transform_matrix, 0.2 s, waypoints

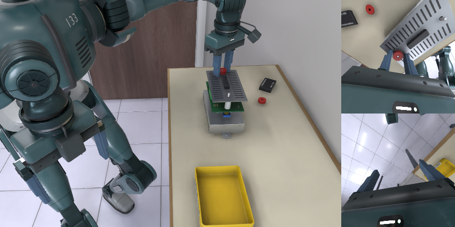R 391 -144 946, 0 0 -100, 0 100 0, 110. L 353 376 889, 0 0 -100, -22 -98 0, 32. Base. Camera 710 -232 1325, -52 54 -66, 74 67 -3
right matrix: -1.000 0.000 0.001 0.391 0.000 1.000 0.003 -0.144 -0.001 0.003 -1.000 0.946; gripper: 0.110
left matrix: 0.975 -0.220 0.005 0.353 -0.220 -0.975 -0.004 0.376 0.005 0.003 -1.000 0.889; gripper: 0.032
base: 0.000 0.000 0.000

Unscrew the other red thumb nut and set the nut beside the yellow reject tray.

right matrix: -1.000 0.000 0.001 0.391 0.000 1.000 0.004 -0.144 -0.001 0.004 -1.000 0.946
left matrix: 0.973 -0.229 0.003 0.353 -0.229 -0.973 -0.003 0.376 0.004 0.003 -1.000 0.889
